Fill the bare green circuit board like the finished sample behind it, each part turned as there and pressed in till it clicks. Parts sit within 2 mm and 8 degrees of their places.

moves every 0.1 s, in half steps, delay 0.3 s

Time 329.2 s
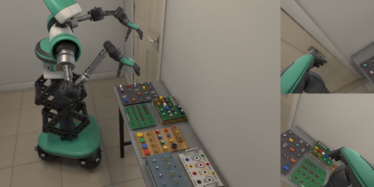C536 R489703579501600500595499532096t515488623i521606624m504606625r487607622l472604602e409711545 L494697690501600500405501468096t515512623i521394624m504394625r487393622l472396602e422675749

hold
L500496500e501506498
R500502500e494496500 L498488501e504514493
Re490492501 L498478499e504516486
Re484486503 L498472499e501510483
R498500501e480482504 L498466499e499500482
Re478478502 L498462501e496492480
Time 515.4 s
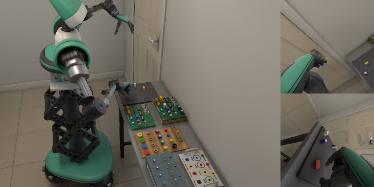C536 R488766610553584510484499599021t515522624i515572626m507544574r490540566l479539560e451708501 L478680678501600500404501473096t515512623i521394624m504394625r487393622l472396602e402667730

R496510504508458486500
R496508504508462488500
R490504516510468492500e575432535
R488502520508478496500e589420555
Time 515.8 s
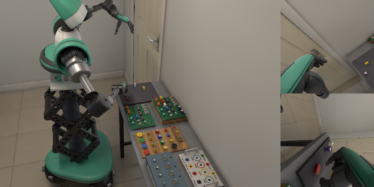C536 R486768613556576534449499586021t515522624i515572626m507544574r490540566l479539560e458699500 L478680678501600500404501473096t515512623i521394624m504394625r487393622l472396602e402667730

R500506500502486496500e585404563
R512508482498492494500e563414555
R510506484498490494500e541440545
R502506492500490498500e527464536
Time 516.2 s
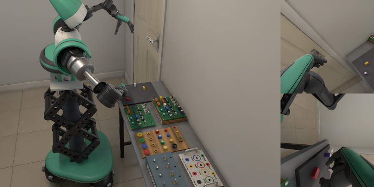C536 R484769616551569550432497573021t515522624i515572626m507544574r490540566l479539560e472687506 L478680678501600500404501473096t515512623i521394624m504394625r487393622l472396602e402667730

R498504496500490498500e518478526
R500504498502492498500e512488518
R500502500500494498500
hold
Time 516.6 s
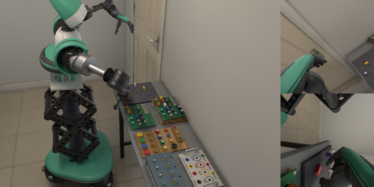C536 R486770614550568554427500568021t515522624i515572626m507544574r490540566l479539560e481674516 L478680678501600500404501473096t515512623i521394624m504394625r487393622l472396602e402667730

hold
hold
hold
hold
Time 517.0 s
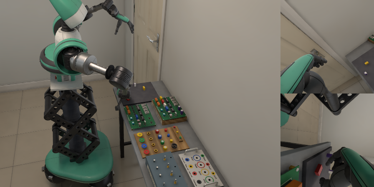C536 R486770614549567556424501565021t515522624i515572626m507544574r490540566l479539560e483672518 L478680678501600500404501473096t515512623i521394624m504394625r487393622l472396602e402667730

R498508498500500502500e498508498
R498514494e498512498
R498516494502500502500e496516496
R500514498e496516498
R500512500e496514498
R500508502e498512500
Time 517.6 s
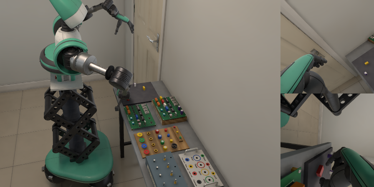C536 R485772613548567556424500565021t515522624i515572626m507544574r490540566l479539560e483673518 L478680678501600500404501473096t515512623i521394624m504394625r487393622l472396602e402667730

R500504500
hold
hold
Rt500503500i500495500
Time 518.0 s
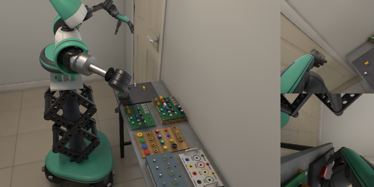C536 R485774613548567557424499565021t515522624i515572626m507544574r490540566l479539560e482676518 L478680678501600500404501473096t515512623i521394624m504394625r487393622l472396602e402667730

Rt500505500i500493500
hold
Rt500504500i500493499
Rt500504500i501493499
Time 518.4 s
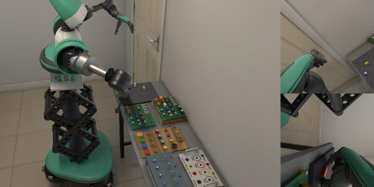C536 R485774613548567557424499565018t515523624i515570626m507544574r490540566l479539560e482676518 L478680678501600500404501473096t515512623i521394624m504394625r487393622l472396602e402667730

Rt501503499
Rt501508498i501492498m500500498r500500498l500500498
Rt502512497i502489497m500500497r500500497l501500497
Rt501512497m500500497
